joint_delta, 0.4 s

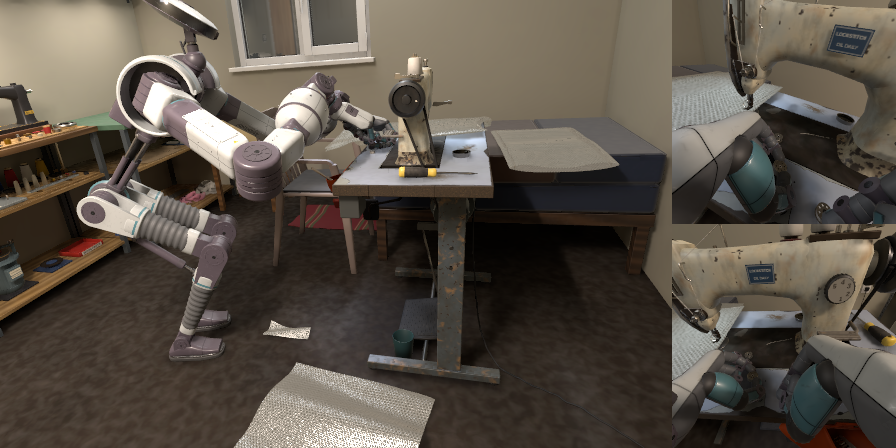R joints 97 49 -55 127 41 -88 109, 740 -108 804, 20 49 -85, 84 -54 -11, 0, tips 29 55 100, 26 59 153, 8 54 93. L joints 86 28 -49 111 27 -71 90, 820 -59 760, 18 -64 -75, -96 -27 0, 7, tips 25 -38 133, 27 -76 135, 9 -56 78. Torso joints 215. Base. Camera 522 -1602 1132, 6 92 -39, 99 -10 -8

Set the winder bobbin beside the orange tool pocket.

R542507468479542542323500t500500500i500500500m500500500 L499500500499499502500493t500494498i501507497m500500500 B500500500
